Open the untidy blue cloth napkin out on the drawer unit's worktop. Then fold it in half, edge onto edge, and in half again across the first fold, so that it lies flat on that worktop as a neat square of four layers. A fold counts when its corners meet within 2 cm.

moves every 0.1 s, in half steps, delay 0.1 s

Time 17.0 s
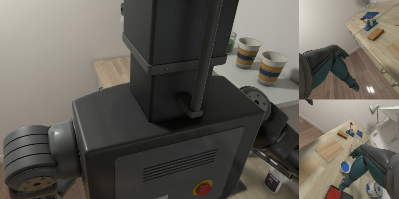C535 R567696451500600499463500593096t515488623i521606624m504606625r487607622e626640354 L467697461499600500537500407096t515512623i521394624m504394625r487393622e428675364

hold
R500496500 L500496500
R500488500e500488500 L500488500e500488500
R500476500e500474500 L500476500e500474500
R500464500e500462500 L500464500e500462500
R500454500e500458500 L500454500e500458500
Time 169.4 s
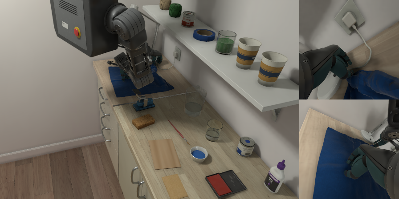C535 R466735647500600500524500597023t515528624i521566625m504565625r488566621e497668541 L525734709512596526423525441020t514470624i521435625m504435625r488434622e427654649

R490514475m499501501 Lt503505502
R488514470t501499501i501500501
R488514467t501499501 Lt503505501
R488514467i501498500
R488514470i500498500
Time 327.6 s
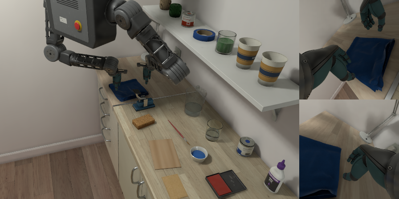C535 R502724625497600496487503599042t515518624i521576626m504576625r487576622e536648521 L460724605500600498491498400039t515480624i521427626m504426626r487426622e371673609

R487508487502492501500 L514498476530518490500r500502500
R481510484502490501500 L513498473531520491500t501495499i500503499m500502499r500501500
R479510483502488501500 L514498471530520490500t500499500i500501500m500501500r500501500
R480510481502488501500 L516498472530518488500t500496500i500503500m500502500
R480510481502488501500 L516500472532518489500t500502500i500499500m500499500r500501500
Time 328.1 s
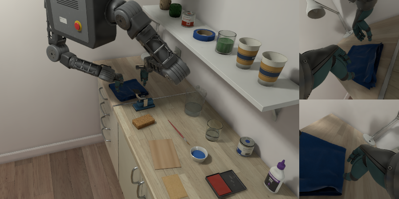C535 R498726622497600498479502598042t515518624i521576626m504576625r487576622e536647520 L464724599510597522477524406033t515477624i521429625m504428625r487427622e374673610

R481510484502488501500 L516500472532520489500t500496500i500502500m500501500
R481512484502490501500 L515500474532520489500t500501500i500501500r500501500
R486512488503492499500 L514500476532520489500t500496500i500503500m500502500r500501500
R489514490501494498500 L515500474530518490500t500501500i501500500m501500500r500501500e513496479
R494514495500496500500 L514504476527518491500t500496500i500502500m500501500r500501500e512496477
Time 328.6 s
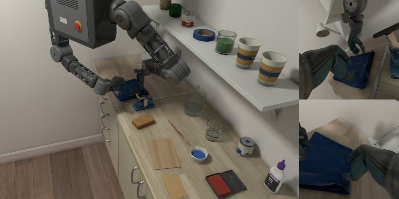C535 R493728617497600499470500595042t515518624i521576626m504576625r487576622e536646518 L469723593525585546465552422031t515476624i521431625m504429625r487429622e380674608

R495514497 L514508476524516492500t500501500i500499500e518498482
R498516499 L517518484516510495500e520498479
R498516499 L518524487e515494465
R496514498 L513526488
R498514499 L508526493500500500500
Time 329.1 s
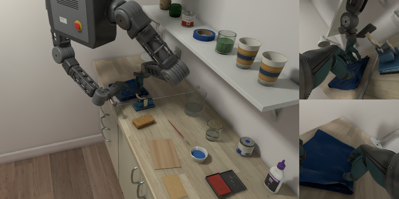C535 R492732617497600499469500595042t515518624i521576626m504576625r487576622e535648519 L473726589535574557461567437030t515475624i521431625m504430625r487430622e384672602

R500512500 L504524500
R500510500 L502520501
L499512502
L497504505
R500500500 L496500509
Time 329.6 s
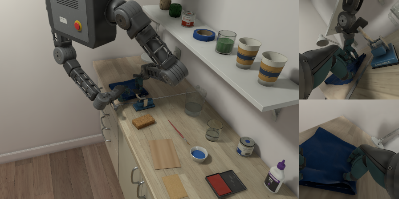C535 R492735616497600499469500595042t515518624i521576626m504576625r487576622e534649519 L474731588535574557461567437030t515476624i521430625m504430625r487430622e387672599

L496500509
L498500508
L498500508
L497500510
L496500509
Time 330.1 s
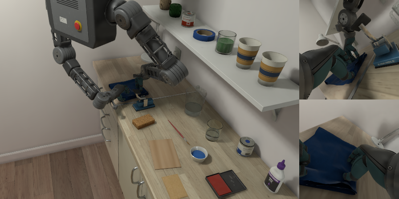C535 R492735616497600499469500595042t515518624i521576626m504576625r487576622e534649519 L474731590535574557461567437030t515476624i521430625m504430625r487430622e386672600

L496500509
L496500507
L497498510
L497498510
Rm501501500 L496498509
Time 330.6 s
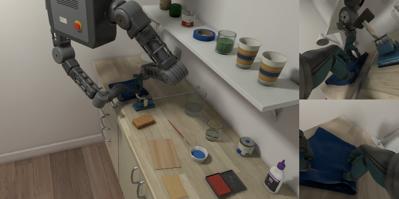C535 R492735616497600499469500595042t515518624i521576626m504576625r487576622e534649519 L473731592535574557461567437030t515476624i521430625m504430625r487430622e384672602

L496500507
hold
hold
hold
Rm499500500 L502500501
L504500504
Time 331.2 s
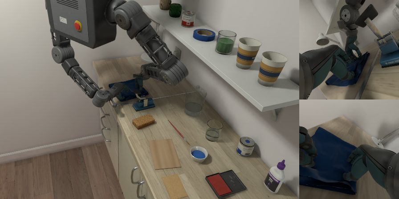C535 R492735616497600499469500595043t515518624i521576626m505576625r487576622e534649519 L472731594535574557461567437030t515476624i521430625m504430625r487430622e383673604

L505498507
L507498508
L506500505
L506500505
L506500505
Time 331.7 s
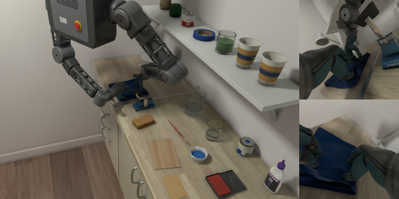C535 R492735616497600499469500595043t515518624i521576626m504576625r487576622e534649519 L474731595535574557461567437030t515476624i521430625m504430625r487430622e384673604

L505500507
hold
L502500501
hold
hold
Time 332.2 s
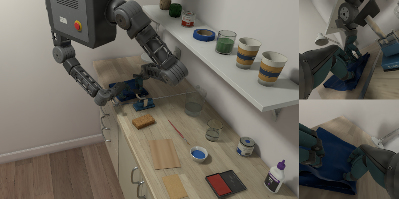C535 R492735616497600499469500595043t515518624i521576626m504576625r487576622e534649519 L475731596535574557461567437030t515476624i521430625m504430625r487430622e384673605

L500500504
L499498506
L498498508
L499500506r500504500
L498502504t500496500i500502500m500501500r500506500
L498504499i500504500m500505500r500504500
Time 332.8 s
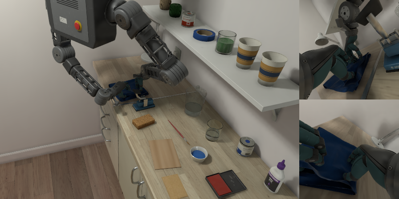C535 R492735616497600499469500595043t515518624i521576626m504576625r487576622e534649519 L475730598535574557461567437030t515476624i521430625m504430625r487430622e384673606

L497504496i500505500r500502500
L498504495t500499500i500501500m500501500r500503500
L497504496t500495499i500503499m500501499r500504500
L497504496t500497500i500505500m500505500r500505500
L497504496i500504500m500504500
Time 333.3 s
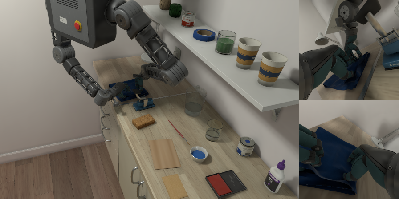C535 R492735616497600499469500595043t515518624i521576626m504576625r487576622e534649519 L474731597535574557461567437022t515471624i521435625m504434625r487437622e384673605

L498504495t500498501i500503501m500504501r500504500
L498504495i500504500m500505500
L497504496t500497500i500505500m500505500r500505500
L497504496t500495500i500506500m500506500r500505500
L497504496t500495500i500505500m500505500r500505500
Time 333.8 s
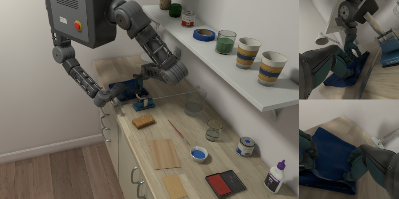C535 R492735616497600499469500595043t515518624i521576626m504576625r487576622e534649519 L473733596535574557461567437011t515467624i521442625m504442625r487443622e384673604

Lt500496500i500506500m500505500r500505500
Lt500495500i500506500m500506500r500505500
Lt500495500i500506499m500505500r500506500
Lt500495500i500506498m500506500
Lt500493499
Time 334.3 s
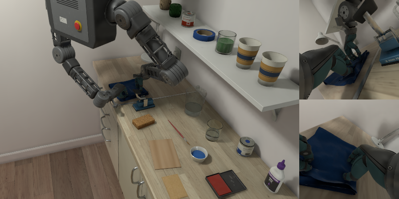C535 R492735616497600499469500595043t515518624i521576626m504576625r487576622e534649519 L473733596535574557461567437000t515462625i521449626m504449626r487451622e384673604

Lt500493498m500502499
Lt501487496i499506498m501503498
Lt501483494i499509496m501504497
hold
hold
Lm500504498
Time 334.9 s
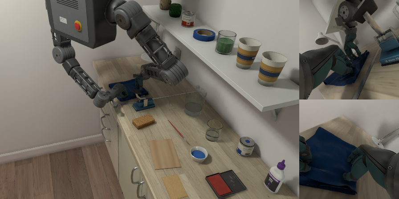C535 R492735616497600499469500595043t515518624i521576626m504576625r487576622e534649519 L473733596535574557461567437000t515461625i522450625m504452625r487453622e384673604

L501498498
L500494496t501485495
L501488494
L499486493
L499486493
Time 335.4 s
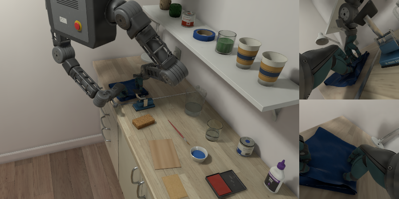C535 R492735616497600499469500595043t515518624i521576626m504576625r487576622e534649519 L473731595535574557461567437000t515460625i523450625m504452625r487453622e384673604

L499486493
L501488494
hold
hold
hold
L500500496497498501500
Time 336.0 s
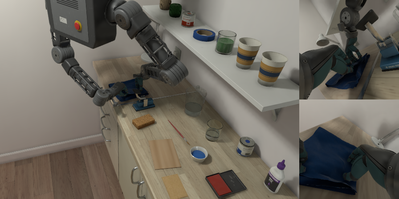C535 R492735616497600499469500595043t515518624i521576626m504576625r487576622e534649519 L473729593535574557461567437000t515460625i523450625m504452625r487453622e383673603

L501502489495496502500
L501502485494494504500
L502504487494494504500
L502504487494494504500
L501504485493494505500
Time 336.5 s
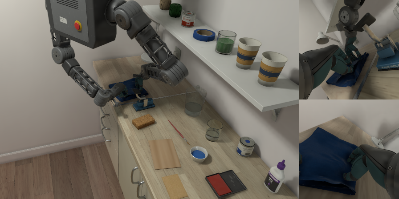C535 R492735616497600499469500595043t515518624i521576626m504576625r487576622e534649519 L473730591531578555462563432000t515460625i523450625m504452625r487453622e384672600

L501502485493494505500
L502502487494494504500
L501502494
hold
hold
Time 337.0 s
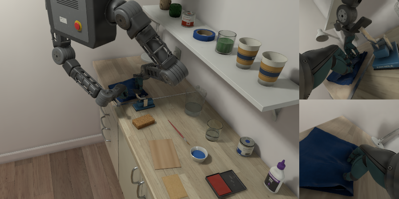C535 R492735616497600499469500595043t515518624i521576626m504576625r487576622e534649519 L473730588526581553464559428000t515460625i523450625m504452626r487453622e386671597

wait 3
L496502498
L496506496
L494508495
L495506497i497510496
L496502503t501490497i498505498m500500499r500497500
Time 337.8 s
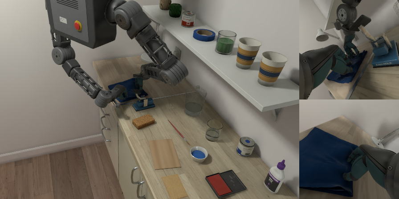C535 R492735616497600499469500595043t515518624i521576626m504576625r487576622e534649519 L472732587526581553464559428000t515460625i523450625m504452626r487453622e386671596

L501498507t500497498i499500499m500496499r500493500
L504494509t501510499i500485501m500487500r499484500
L504492509t501512500i500486500m500486500r500486500
Lt500512500i499487499m500487500r500489500
Lt500505500i500496499m500494500
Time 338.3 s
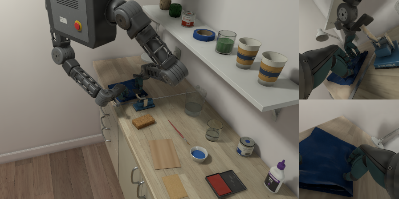C535 R492735616497600499469500595043t515518624i521576626m504576625r487576622e534649519 L473731589526581553464559428016t515469624i521437626m504439625r487438622e385671597

hold
Lt500499500
hold
L497500496
L496498491
L492498485
L492496485
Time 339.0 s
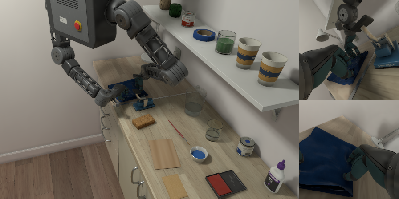C535 R492735616497600499469500595043t515518624i521576626m504576625r487576622e534649519 L472730588526581553464559428021t515471624i521435625m504435625r487435622e385671597

L491494482
L489490481
L488486480
L489484481
L491486482
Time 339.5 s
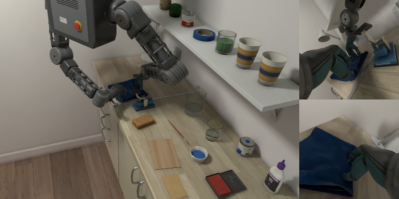C535 R492735616497600499469500595043t515518624i521576626m504576625r487576622e534649519 L469728583526581553464559428021t515471624i521435625m504435625r487435622e383671595

L492490485
L496494491
hold
hold
hold
L497500510
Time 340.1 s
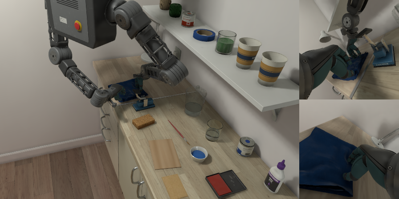C535 R492735616497600499469500595043t515518624i521576626m504576625r487576622e534649519 L468726580526581553464559428021t515471624i521435625m504435625r487435622e382670593

L494500521
L489500539
L486498555
L486496564
L484498568e470508555
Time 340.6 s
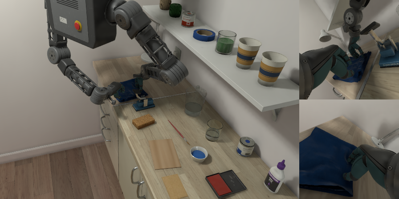C535 R492735616497600499469500595043t515518624i521576626m504576625r487576622e534649519 L466726588526581552464559428021t515471624i521435625m504435625r487435622e378672599

L484498568
L482498567
L484496563
L486498560
L490498546
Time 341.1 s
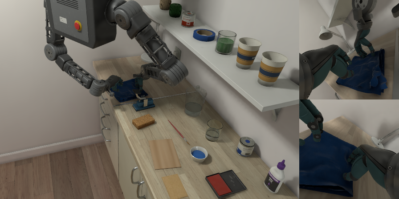C535 R492735616497600499469500595043t515518624i521576626m504576625r487576622e534649519 L462725605526581552463559428021t515471624i521435625m504435625r487435622e370673612

L492498530
L496500513
hold
hold
hold
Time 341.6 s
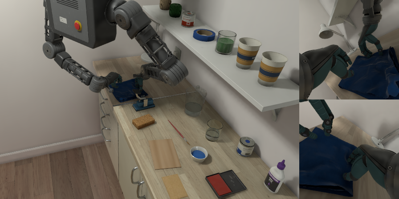C535 R492735616497600499469500595043t515518624i521576626m504576625r487576622e534649519 L461725612526581553464559428021t515471624i521435625m504435625r487435622e367672617

L504500488
L508500475
L513502457
L517504444
L518506437
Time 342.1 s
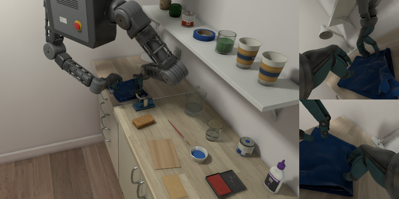C535 R492735616497600499469500595043t515518624i521576626m504576625r487576622e534649519 L462725608526581553464559428021t515471624i521435625m504435625r487435622e369673613

L518506437
L515506447
L513506460
L508508470
L504510479
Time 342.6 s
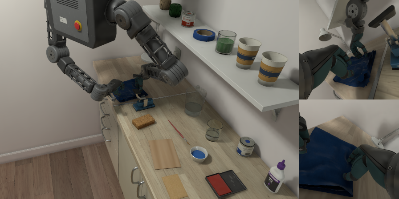C535 R492735616497600499469500595043t515518624i521576626m504576625r487576622e534649519 L466727594526581553464559428021t515471624i521435625m504435625r487435622e376672603

L503512486
L503510490
L504508493
L501508494
L501510494
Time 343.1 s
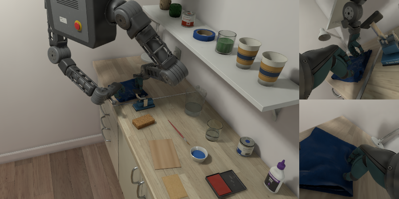C535 R492735616497600499469500595043t515518624i521576626m504576625r487576622e534649519 L467729590526581553464559428021t515471624i521435625m504435625r487435622e379672599

L501508494
L502506496
L501506498
L501508498
L499506497
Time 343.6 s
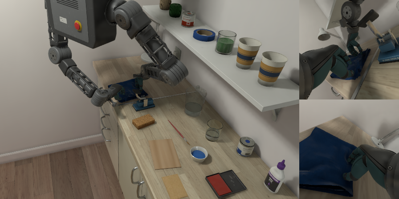C535 R492735616497600499469500595043t515518624i521576626m504576625r487576622e534649519 L467731589526581553464559428021t515471624i521435625m504435625r487435622e381672598

L499504497
hold
hold
hold
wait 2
L502494501
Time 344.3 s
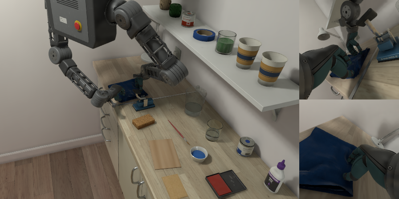C535 R492735616497600499469500595043t515518624i521576626m504576625r487576622e534649519 L467732588526581553464559428021t515471624i521435625m504435625r487435622e381671597

L502484501e499504511
L508478506
L517480511
L534488517
L548496524
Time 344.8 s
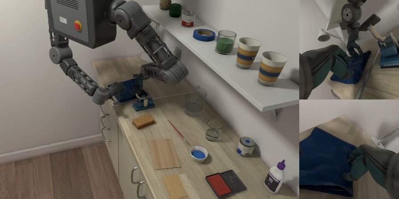C535 R492735616497600499469500595043t515518624i521576626m504576625r487576622e534649519 L470728590526581553464559428021t515471624i521435625m504435625r487435622e381672600

L549504527
L538508519
L519514507
L504518500
L494514495
